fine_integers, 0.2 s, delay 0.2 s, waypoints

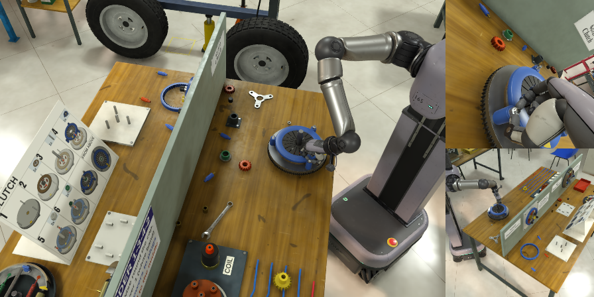R 458 -146 76, 1 -5 -100, 23 -97 5, 3, tips 13 26 91, 16 47 91, 5 36 54, -8 34 49. Base. Camera 1231 388 1244, -37 -51 -78, -80 60 0
45771,-14578,7599,30723,3579,86,336,1342,2570,9071,1552,4714,9102,533,3619,5434,-800,3378,4927,0,0,0

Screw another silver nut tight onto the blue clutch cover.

45722,-14193,7532,28385,-12339,-316,27,1483,3402,8712,1653,4185,8833,533,3719,5352,-801,3427,4809,-7,-24,-2
